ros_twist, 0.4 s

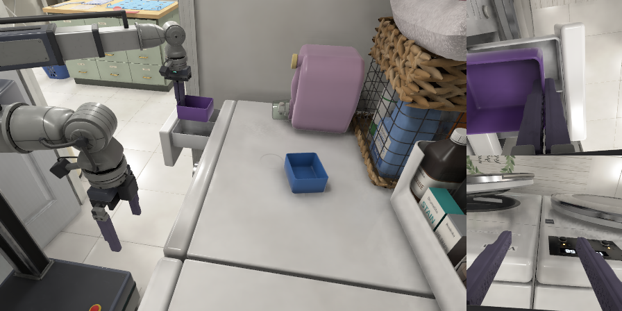R 579 -59 1043, 0 0 -100, 0 100 0, 80. L 526 467 1042, 0 0 -100, -100 4 0, 2. Camera 846 -381 1513, -12 78 -62, 99 16 2

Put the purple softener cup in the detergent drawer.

right_twist: {linear: {x: 0.000, y: 0.000, z: 0.000}, angular: {x: 0.00, y: 0.00, z: 0.00}}
right_gripper: {position: 0.080}
left_twist: {linear: {x: -0.015, y: 0.016, z: 0.000}, angular: {x: -0.01, y: -0.01, z: 0.09}}
left_gripper: {position: 0.000}
